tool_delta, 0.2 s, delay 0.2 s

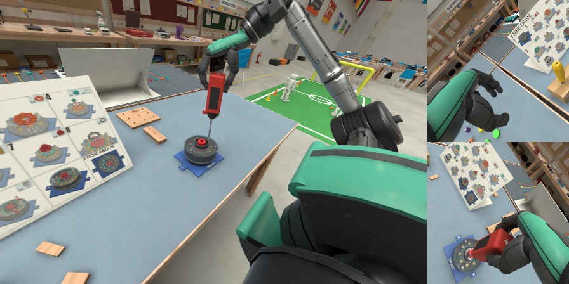R 29 139 434, 1 100 0, -99 1 10, 35, tips 16 20 124, 23 71 125, 6 71 126, -10 43 56, -22 42 51. L -497 119 -238, -9 98 16, 49 18 -85, 40, tips 15 -19 125, 23 -75 126, 6 -74 125, -10 -41 66, -21 -39 60. Base. Head -50 31. Camera 1240, 10 61 79, 99 -16 0

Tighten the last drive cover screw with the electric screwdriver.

R487471522499501540485t503540484i498478493m499481493r500500500l500500500 L499500500500500500499t500500500m499500500r500500500l500500500 B500500500 E501500
